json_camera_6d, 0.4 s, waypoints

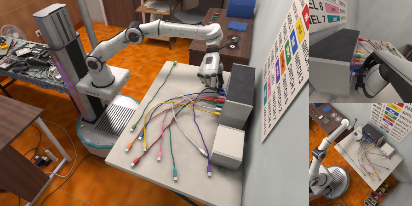R 338 -67 949, 39 82 42, -57 57 -58, 0, tips 24 52 154, 26 81 157, 9 64 89, -15 61 79, -31 59 72. Base. Camera 698, -5 -68 -73
{"arm": {"position": [0.338, -0.067, 0.949], "rotation": [0.721, 0.018, -0.693, -0.575, 0.575, -0.583], "gripper": 0.000, "thumb": [0.024, 0.052, 0.154], "index": [0.026, 0.081, 0.157], "middle": [0.009, 0.064, 0.089], "ring": [-0.015, 0.061, 0.079], "little": [-0.031, 0.059, 0.072]}, "base": [0.000, 0.000, 0.000]}

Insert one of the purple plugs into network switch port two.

{"arm": {"position": [0.344, -0.066, 0.948], "rotation": [0.718, 0.013, -0.696, -0.575, 0.575, -0.582], "gripper": 0.000, "thumb": [0.026, 0.064, 0.148], "index": [0.028, 0.069, 0.151], "middle": [0.009, 0.064, 0.089], "ring": [-0.015, 0.062, 0.079], "little": [-0.030, 0.058, 0.072]}, "base": [0.000, 0.001, 0.000]}
